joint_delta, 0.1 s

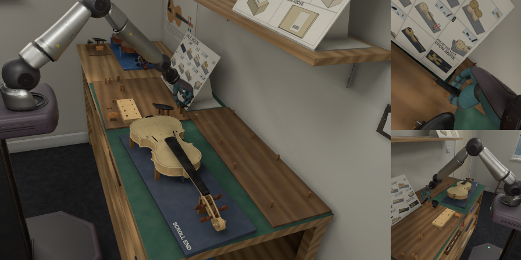R joints -14 52 -7 82 6 10 2, 694 111 68, -1 0 -100, 100 7 -1, 22, tips 15 28 124, 24 64 126, 6 65 125, -10 41 60, -21 40 55. Torso joints 708. Base. Camera 150 -1195 775, 37 77 -52, 92 -39 8

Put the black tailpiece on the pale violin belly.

R529430519546493522478485t500505499i500498499m500498499r500500500l500500500 B500500500
